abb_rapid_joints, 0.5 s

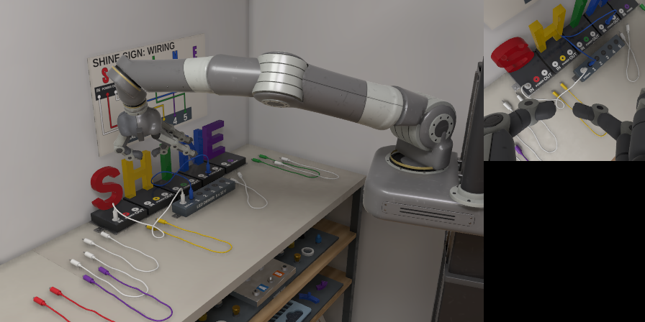R joints -45 68 -68 64 14 84 118, 766 68 241, 11 -39 -91, -87 -49 10, 23, tips 0 -24 158, 30 119 162, 0 22 160, -30 125 157. Torso joints 875. Base. Camera 57 1248 804, 31 -86 -40, -94 -34 -1
MoveAbsJ [-44.7,68.1,-68.4,64.1,14.4,84.1,117.6], vmax, fine, tool0;
g_MoveTo 22.9;
Set_thumb [0.0,-24.1,158.1];
Set_index [30.3,118.7,162.2];
Set_middle [0.0,22.0,160.0];
Set_ring [-30.3,124.6,157.1];
Set_torso [874.7];
Set_base [0.0,0.0,0.0];

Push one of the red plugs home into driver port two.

MoveAbsJ [-62.5,70.0,-67.7,72.8,17.9,57.6,114.9], vmax, fine, tool0;
g_MoveTo 23.1;
Set_thumb [0.0,-24.0,158.1];
Set_index [30.3,124.3,156.6];
Set_middle [0.0,22.1,160.2];
Set_ring [-30.3,124.8,156.8];
